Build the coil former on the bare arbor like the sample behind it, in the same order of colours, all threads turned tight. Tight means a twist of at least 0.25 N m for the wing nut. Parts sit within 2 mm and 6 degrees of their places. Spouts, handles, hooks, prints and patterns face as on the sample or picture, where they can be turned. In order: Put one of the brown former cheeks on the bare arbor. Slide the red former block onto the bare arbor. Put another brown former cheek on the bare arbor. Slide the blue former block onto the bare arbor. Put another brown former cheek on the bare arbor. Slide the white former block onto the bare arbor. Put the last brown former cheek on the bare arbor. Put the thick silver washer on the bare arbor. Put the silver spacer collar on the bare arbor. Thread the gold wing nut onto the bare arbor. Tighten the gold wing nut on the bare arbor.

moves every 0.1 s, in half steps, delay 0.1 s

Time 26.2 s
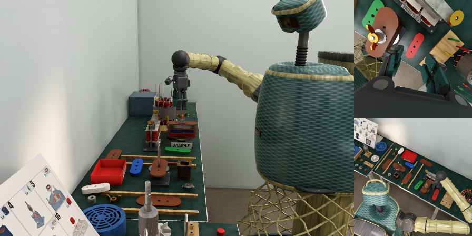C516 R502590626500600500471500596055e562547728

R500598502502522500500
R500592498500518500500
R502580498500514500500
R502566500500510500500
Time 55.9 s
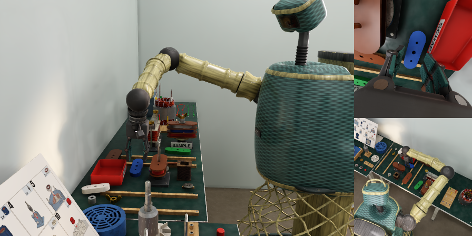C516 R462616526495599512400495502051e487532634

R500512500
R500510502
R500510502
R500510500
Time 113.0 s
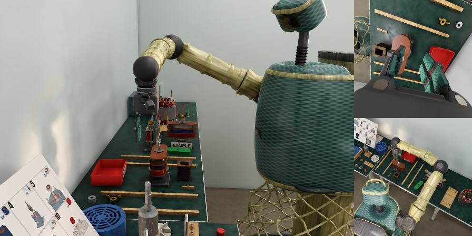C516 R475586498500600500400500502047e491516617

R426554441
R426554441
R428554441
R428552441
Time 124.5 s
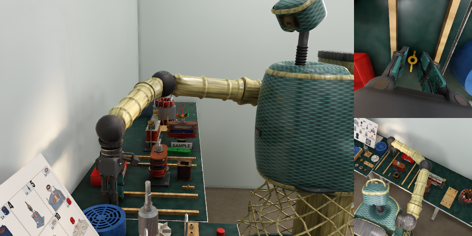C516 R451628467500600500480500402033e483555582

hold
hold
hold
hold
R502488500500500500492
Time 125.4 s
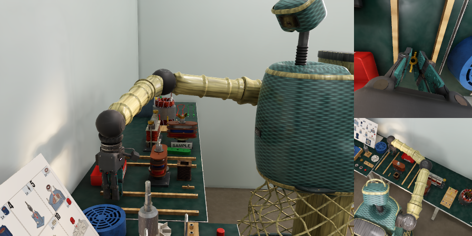C516 R451622467500600500477500403017e483551582

R542428548498546500500
R550432560498550498500
R553438564500548498500
R555442565500548498500
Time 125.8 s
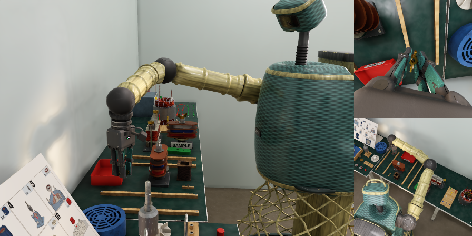C516 R458606476499600499448499414017e483540594

R557442565500548498500
R557442567500550498500
R555444567500550498500e514456569
R555450567501552496500
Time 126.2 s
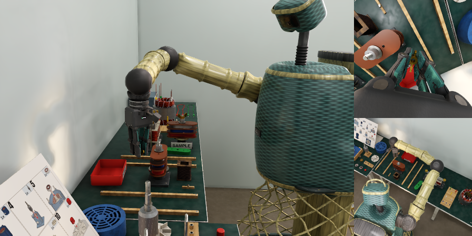C516 R471594490499600499421498439017e486528610

R553460564501552496500
R545476553502548498500
R535492539502542498500
R521506523500530498500
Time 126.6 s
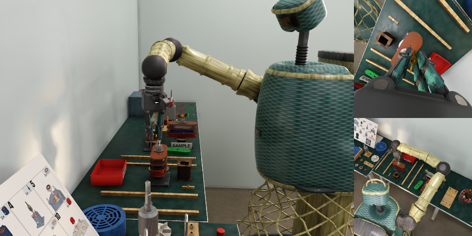C516 R481585502499600499405499468017e490519624

R508512511500518498500
R504510503500508500500
hold
R500500500
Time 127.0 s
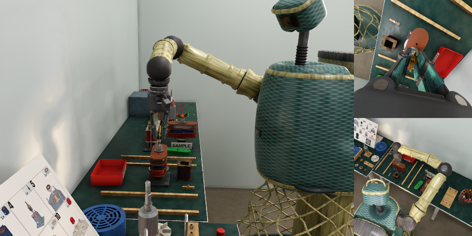C516 R485587507500600500401500488017e491517627

hold
hold
hold
hold
R500504500
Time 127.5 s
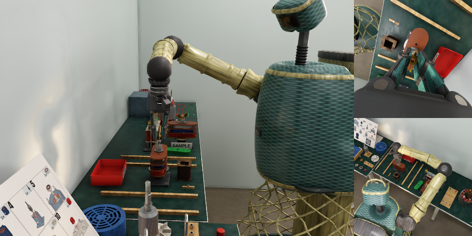C516 R485587507499600499401499488017e491517627

R500508498
R500510498
R502508500
R502508500
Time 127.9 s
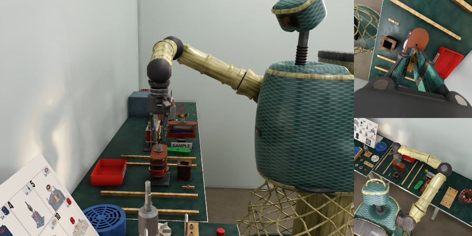C516 R485589506499600499401499488017e491518627

R500508500
R500510500
R500510500
R500508500
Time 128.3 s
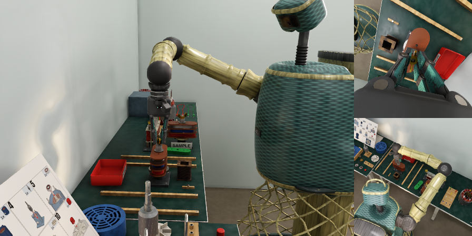C516 R485591507500600499401499488017e490519627

R502508500
R502508500
R500500500
hold
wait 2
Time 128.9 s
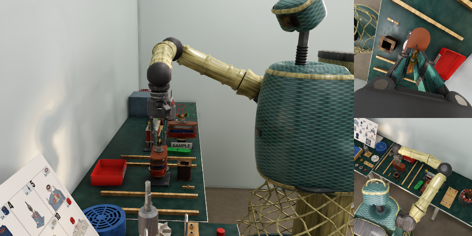C516 R485592507500600499401500488017e490519627

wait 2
R500500498500546500500
R500500498500590500500
R500500498500604500500
R500500500500604500500
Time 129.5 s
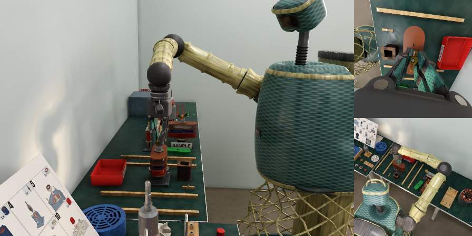C516 R485592507499600500405500530017e492515626

R500500500500604500500
R500500500500604500500
R500500500500606500500
R500500500500608500500e524458485
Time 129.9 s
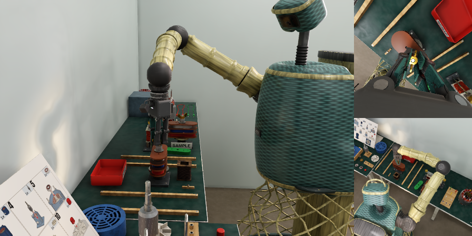C516 R485592507500600500455500589017e496506623

R500500500500610500500
R500500500500610500500
R500500500500610500500
R500500500500610500500
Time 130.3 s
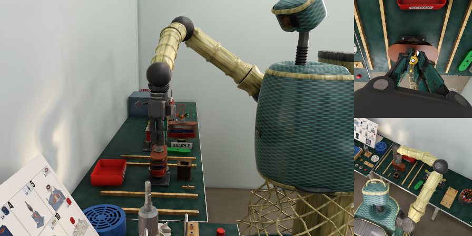C516 R485592507500600500535500594017e502496619

R500500500500610500500
R500500500500610500500
R500498500500610500500
R500500500500608500540
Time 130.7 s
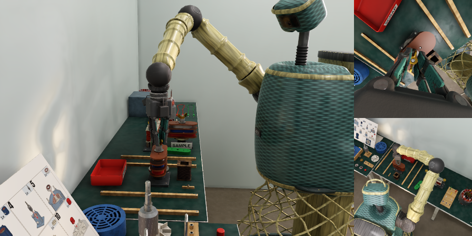C516 R485592507500600500593500537017e511484613

R502498500500592500540
R502498498502570500540e577432428
R500496500500542500533e580434423
R500494498500516502500
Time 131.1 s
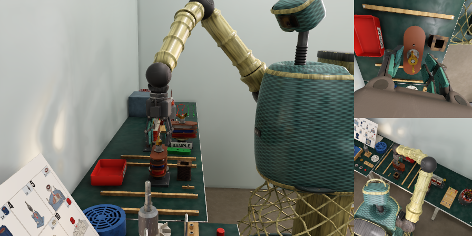C516 R485592507500600500597499475064e524471601

hold
hold
hold
hold
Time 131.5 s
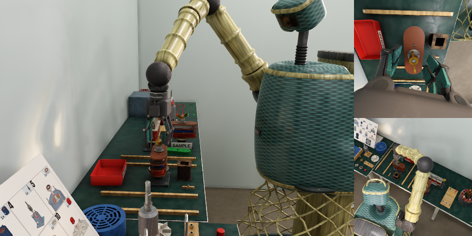C516 R484592507500600499596500472064e529467597

hold
hold
hold
R502500498500454500500
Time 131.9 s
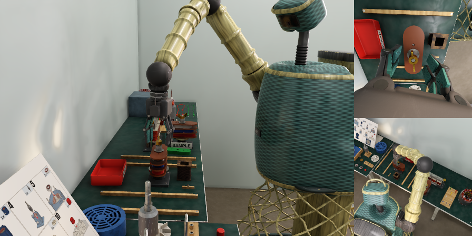C516 R485592507500600499596500472064e529467596

R500500498500408500500
R496502501500392500500
R500502502500392500500
R502500498500390500500
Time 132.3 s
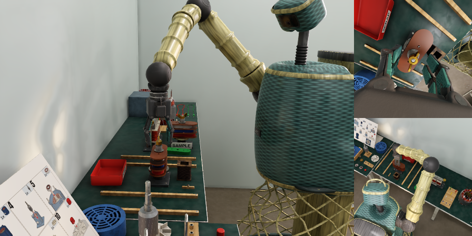C516 R485592507500600500593500536064e520474605

R500500498500390500500
R498502500500392500500
R500500500500392500500
R502500500500392502500
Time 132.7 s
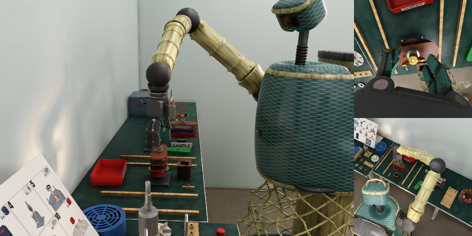C516 R485592507500600500536500593064e509486614

R500500500500390502500
R500500500502390500500
R500500498502392500500
R502502498500392500500
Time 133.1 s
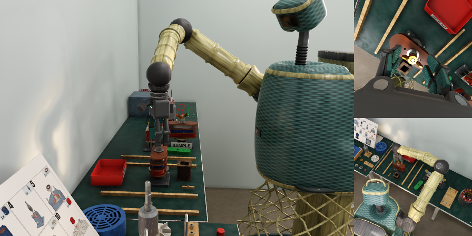C516 R485592507500600500455500589064e501498620

R502500500500390500500
R500500500500392500500
R500500498500396500500
R500502500500396500500
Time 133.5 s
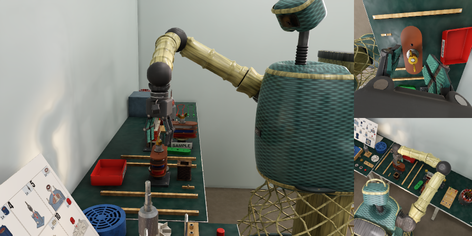C516 R485592507499600500404500527064e495508624

R502502500502396500500
R502500500502396500500
R500500498500396500500e483544506
R500500498500396500500
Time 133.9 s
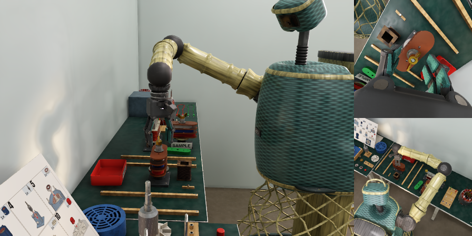C516 R485592507499600500409499460064e491517626

R500500500500396500500
R500500500500396500500
R500500500502396500500
R500500500502396500500e486540500
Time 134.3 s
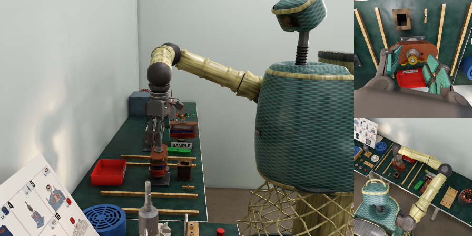C516 R485592507500600499474499403064e488525627

R502500498500396500500
R500502500500396500500
R500500500500396500500
R502498498500396500460
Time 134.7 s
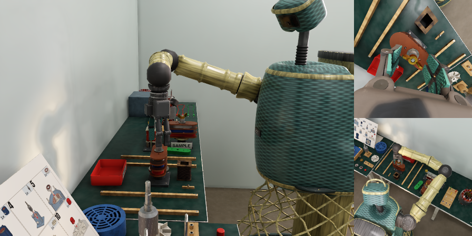C516 R485592507500600499551499414064e485533628

R500502498500396500460
R500502500500410500460e492530497
R500500500500448500460
hold
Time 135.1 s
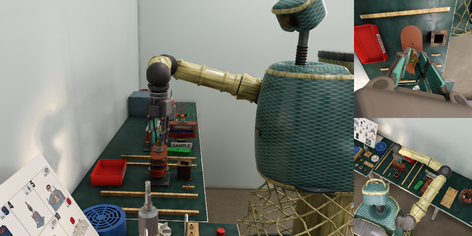C516 R485592507501600499594499467020e484539627

hold
hold
hold
hold
R502498498500544502500
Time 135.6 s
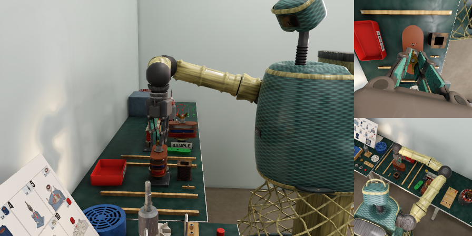C516 R485592507501600499595499470018e484540627

R502498498500588502500
R502498498500602500500
R500498498500602500500
R500498498500602500500
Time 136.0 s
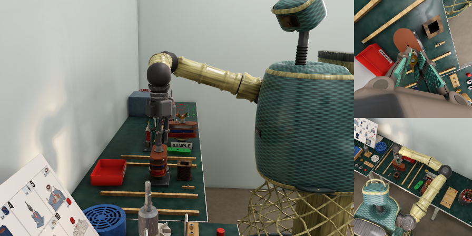C516 R485592507500600499561499420018e485536628

R500498498500602500500e507476495
R502498498500602500500
R502498498500602500500
R502498498500602500500
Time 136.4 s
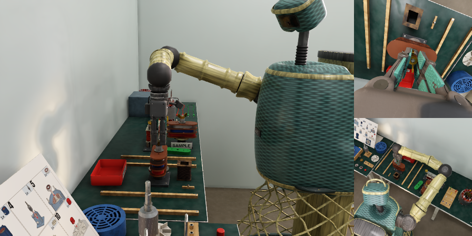C516 R485592507500600500487500401018e487529627

R502498498500602500500
R502498500500602500500
R502498500498604500500
R502498500500606500500
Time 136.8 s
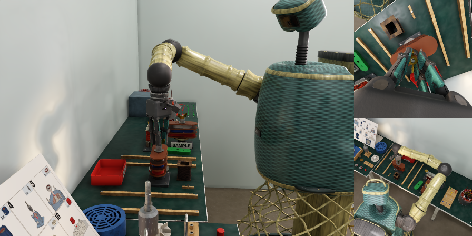C516 R485592507500600500428500431018e489521626

R502498500500606500500
R502498498500608500500e515464494
R502498498500608500500
R502498500500606500500
